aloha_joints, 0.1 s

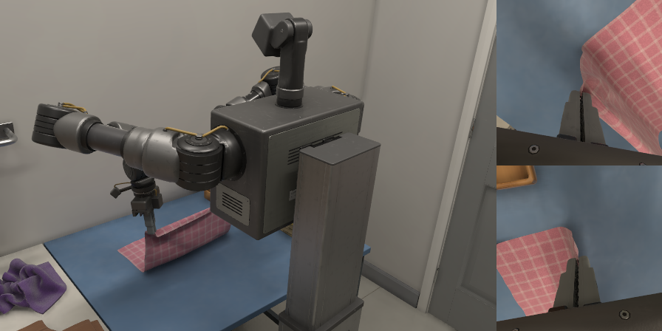R joints 91 21 -111 116 -68 -2 92, 408 -133 956, -10 5 -99, -99 -3 10, 2. L joints 95 29 -115 122 -64 -2 37, 397 183 966, -11 -7 -99, 60 -80 -1, 2. Torso joints 839. Base. Camera -690 844 1755, 65 -63 -41, -68 -73 4
[1.655, 0.500, -2.015, 2.128, -1.119, -0.036, 0.646, 0.01, 1.584, 0.367, -1.935, 2.022, -1.179, -0.043, 1.598, 0.02, 0.839, 0.000, 0.000, 0.000]

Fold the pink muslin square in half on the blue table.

[1.656, 0.501, -2.001, 2.111, -1.134, -0.019, 0.792, 0.00, 1.593, 0.369, -1.930, 2.007, -1.183, -0.026, 1.584, 0.02, 0.839, 0.000, 0.000, 0.000]
